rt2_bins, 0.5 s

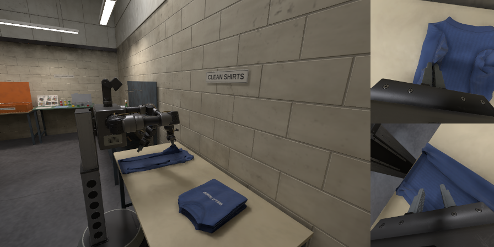R 273 20 135, -43 27 -86, 66 74 -10, 38. L 624 73 105, 27 17 -95, -2 -98 -19, 4. Base. Camera -88 -1366 722, 50 83 -24, 86 -51 2

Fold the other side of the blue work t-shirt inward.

0 128 128 128 128 128 128 166 125 90 116 143 118 125 243 128 128 128
